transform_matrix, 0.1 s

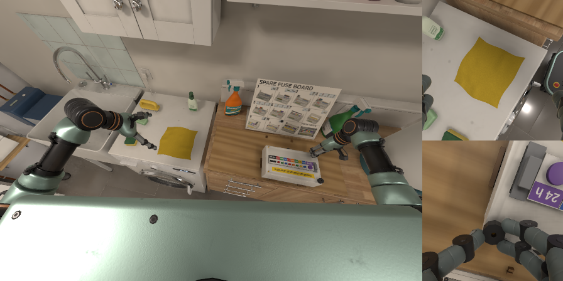R 427 -533 97, 1 1 -100, -21 98 1, 14, tips 0 -16 144, 12 17 146, -12 12 144. L 439 268 258, 35 -32 -88, -92 -32 -25, 126, tips 0 75 145, 12 -74 147, -12 -74 147. Base. Camera 119 0 760, 49 1 -87, 3 -100 0
right matrix: -0.979 -0.206 0.007 0.427 -0.206 0.979 0.007 -0.533 -0.008 0.005 -1.000 0.097; gripper: 0.014; thumb: 0.000 -0.016 0.144; index: 0.012 0.017 0.146; middle: -0.012 0.012 0.144
left matrix: 0.198 -0.916 0.349 0.439 -0.892 -0.316 -0.322 0.268 0.406 -0.247 -0.880 0.258; gripper: 0.126; thumb: 0.000 0.075 0.145; index: 0.012 -0.074 0.147; middle: -0.012 -0.074 0.147
base: 0.000 0.000 0.000

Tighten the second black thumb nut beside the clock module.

right matrix: -0.961 0.277 0.009 0.426 0.278 0.961 0.003 -0.534 -0.007 0.005 -1.000 0.098; gripper: 0.000; thumb: 0.000 0.002 0.137; index: 0.012 0.002 0.141; middle: -0.012 0.004 0.142
left matrix: 0.199 -0.916 0.347 0.439 -0.892 -0.316 -0.323 0.269 0.406 -0.246 -0.880 0.257
